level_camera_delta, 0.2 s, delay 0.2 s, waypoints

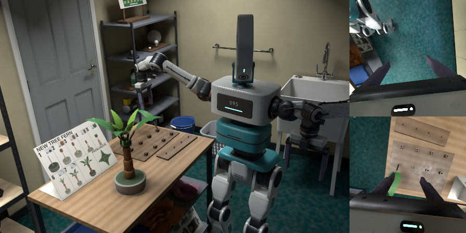R -220 840 2062, 9 99 -6, -47 -1 -88, 90. L 487 781 1145, 0 100 0, 76 0 -65, 128. Base. Camera 1069, -2 41 91, 100 4 0

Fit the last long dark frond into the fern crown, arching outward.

R515553563501505500500 L499500500500500500500 B500500500
